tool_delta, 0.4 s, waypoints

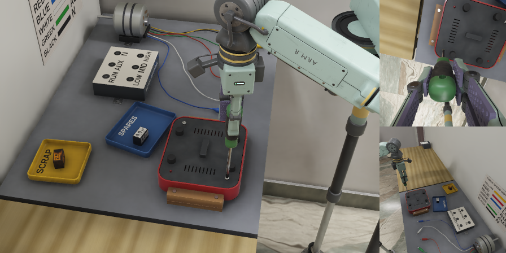R 81 663 731, 0 100 0, -6 0 100, 31. Base. Camera 886, 0 68 73, 100 0 0

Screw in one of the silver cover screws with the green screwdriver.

R503500503500501604470 B500500500
